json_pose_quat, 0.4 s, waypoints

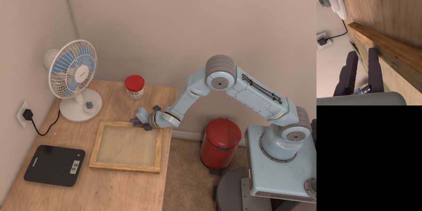R 711 -22 920, 87 -5 -48, -48 3 -88, 18. Base. Camera 522 674 1945, 7 -62 -78, -99 -12 0
{"arm": {"position": [0.711, -0.022, 0.920], "rotation": [0.349, -0.589, 0.629, -0.370], "gripper": 0.018}, "base": [0.000, 0.000, 0.000]}

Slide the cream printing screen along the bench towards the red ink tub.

{"arm": {"position": [0.705, -0.102, 0.916], "rotation": [0.339, -0.592, 0.632, -0.368]}}
